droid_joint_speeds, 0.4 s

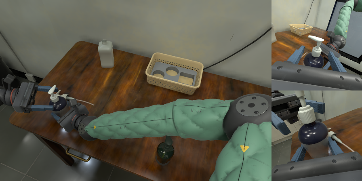R joints 94 -4 -124 108 -39 -27 -48, 481 422 59, 0 95 -31, 100 0 0, 64. L joints 117 119 -137 134 148 -28 -88, 476 427 141, 64 -75 -17, -76 -65 0, 76. Torso joints 595. Base. Camera 346 -75 722, 49 36 -79, 60 -80 0

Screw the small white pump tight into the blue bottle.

[-0.01, 0.00, 0.00, 0.00, -0.01, 0.00, 0.00, 0.47, -0.52, -0.33, 0.58, -0.03, -0.47, -0.24, 0.55, 0.31, 0.001, 0.000, 0.000, 0.000]
